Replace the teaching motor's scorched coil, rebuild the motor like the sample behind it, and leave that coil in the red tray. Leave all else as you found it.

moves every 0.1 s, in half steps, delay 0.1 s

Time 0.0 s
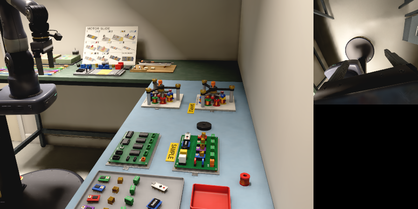C522 R379583563500600500496500400110e324491618

hold
B501498500
B505494499
B511488498
B516482497
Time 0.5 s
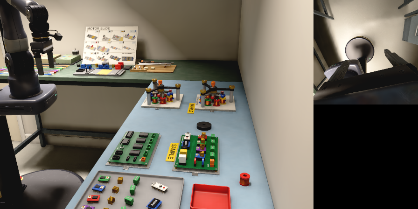C522 R380583560500600500496500400110e327491615

B520476496
B525471496
B529466495
B532461494
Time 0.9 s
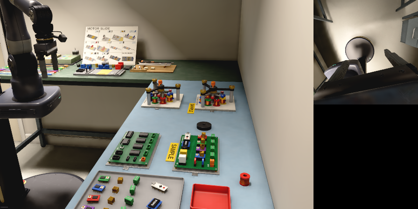C522 R390583546500600500494500400110e337491602

B536457493
B539455493
B541452493
B543449493
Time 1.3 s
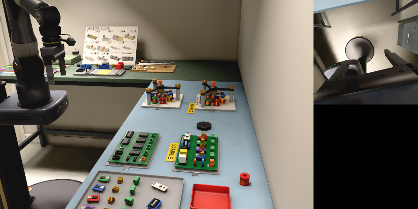C522 R404583524500600500492500400110e352491581

B545447492
B546446492
B545447492
B544447492
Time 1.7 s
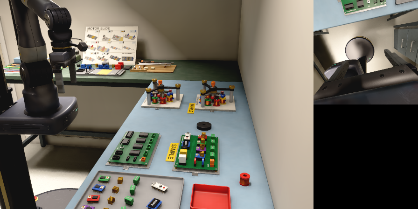C522 R421583497500600500490500401110e371491555

B543448492
B541451492
B540453493
B536457494
